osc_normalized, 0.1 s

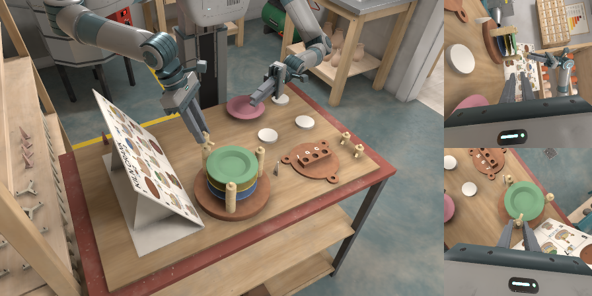R 692 -358 1022, 27 26 -93, 70 -71 0, 26. L 557 -103 967, 41 -91 -5, 2 -5 100, 15. Base. Camera 1323 -612 1640, -64 32 -70, 45 89 -1

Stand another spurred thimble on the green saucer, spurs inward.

[-0.001, 0.004, -0.015, 0.000, 0.000, 0.000, 0.74, 0.000, 0.000, 0.000, 0.000, 0.000, 0.000, 0.77, 0.000, 0.000, 0.000]
